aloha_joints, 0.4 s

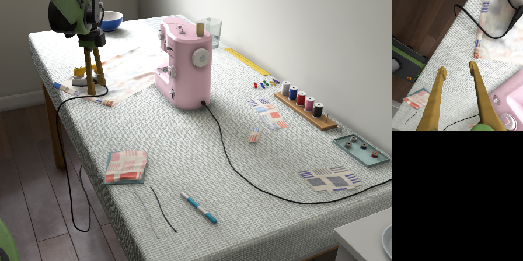R joints -58 44 130 -4 90 -82, 486 667 110, 4 -3 -100, 65 76 0, 61. Torso joints 233. Camera 174 -640 753, 39 76 -52, 90 -44 2
[-1.005, 0.770, 2.269, -0.065, 1.570, -1.431, 0.64, 0.233]

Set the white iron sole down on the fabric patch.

[-1.053, 0.895, 2.139, -0.073, 1.538, -1.673, 0.64, 0.233]
